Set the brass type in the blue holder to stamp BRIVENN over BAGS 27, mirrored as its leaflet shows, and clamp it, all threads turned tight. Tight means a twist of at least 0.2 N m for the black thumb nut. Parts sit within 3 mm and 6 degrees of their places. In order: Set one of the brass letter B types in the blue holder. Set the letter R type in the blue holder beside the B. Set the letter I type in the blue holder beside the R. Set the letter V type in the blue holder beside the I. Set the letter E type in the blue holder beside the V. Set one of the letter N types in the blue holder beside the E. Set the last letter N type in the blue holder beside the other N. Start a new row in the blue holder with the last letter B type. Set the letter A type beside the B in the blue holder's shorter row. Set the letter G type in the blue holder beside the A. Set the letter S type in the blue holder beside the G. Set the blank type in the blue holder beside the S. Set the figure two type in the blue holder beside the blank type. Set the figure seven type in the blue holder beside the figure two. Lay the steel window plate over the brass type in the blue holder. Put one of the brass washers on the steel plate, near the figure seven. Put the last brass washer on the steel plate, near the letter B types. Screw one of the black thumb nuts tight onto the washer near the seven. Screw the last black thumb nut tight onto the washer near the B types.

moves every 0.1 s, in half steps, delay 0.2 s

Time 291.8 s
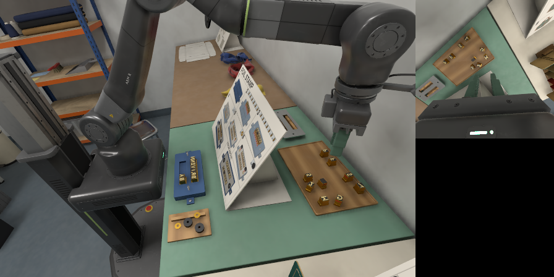C538 R565591333499600500449500414026e485500368

R531624492
R523612494
R512582497
R504552498500502500500
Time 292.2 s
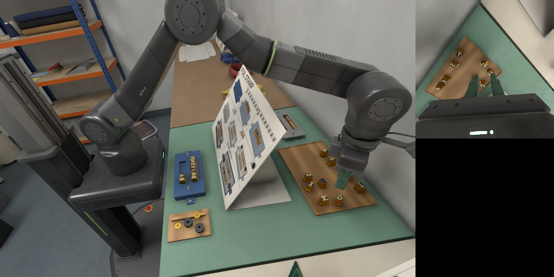C538 R571614331500600500441500419026e495512366

R500524500
hold
hold
hold
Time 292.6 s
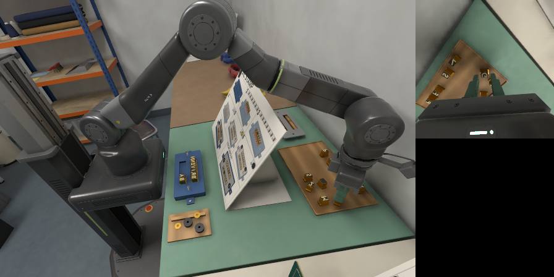C538 R573624331500600500440500420026e500519364

hold
hold
hold
R496498504
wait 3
R498504502498502500500
R498510504498504500500
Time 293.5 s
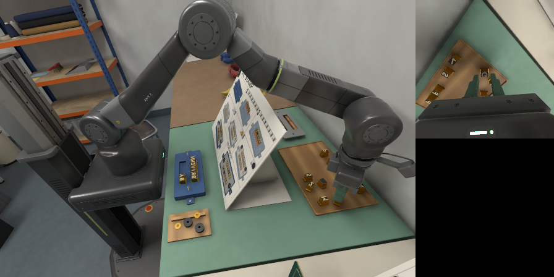C538 R572624331500600500440500420026e500519364

R498518504
R498520500
R498514500
R500506500
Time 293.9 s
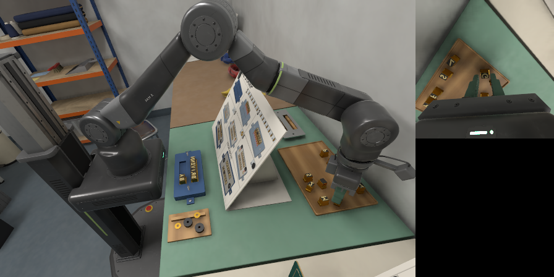C538 R572628331499600500439499421026e500520365

hold
R498500502
R498498502500500498474
hold
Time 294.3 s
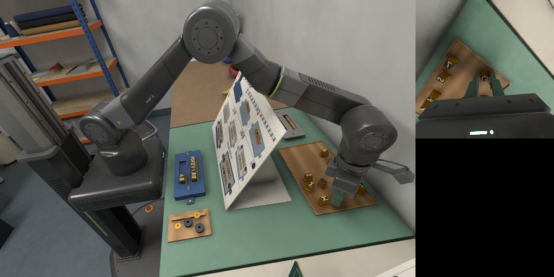C538 R573629331500600500439499421026e501521364

hold
hold
hold
hold
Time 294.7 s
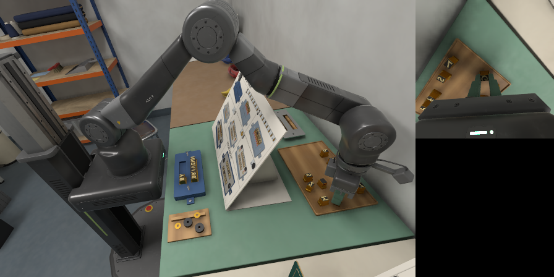C538 R573629331500600500439500421017e501521364

R498482502
R496460502
R494426504
R488400505500502502500
R477380508500506500500
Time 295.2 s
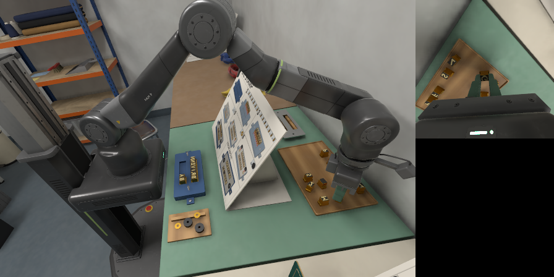C538 R572624331500600500439500421017e500519365

R467372512500510500500
R459370515500514500500
R453374517500518502500
R449376518502518502500
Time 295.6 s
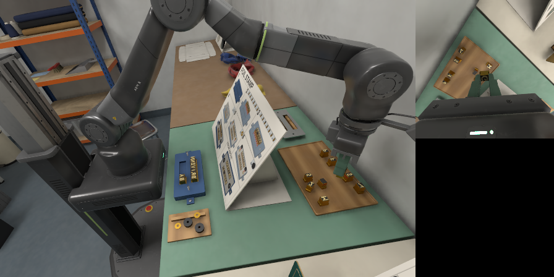C538 R567598333500600500435500424017e490505367

R444378520502518500500
R434384521500518500500
R424392525500518502500
R410410532500518502500
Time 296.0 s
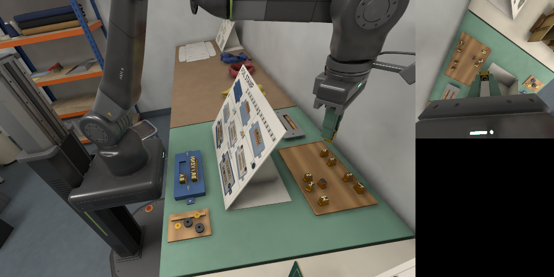C538 R556571337501600500425501434017e474491371

R393436537500520500500
R383476540500520500500
R379516542500518502500
R385550538500518502500
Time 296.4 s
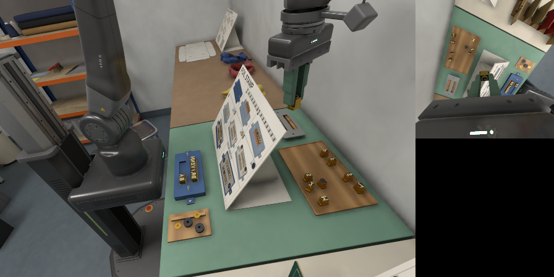C538 R532554345501600500415500447017e447476378

R391568536500518500500
R397580533502518500500
R404588531502518502500
R410594530500518502500
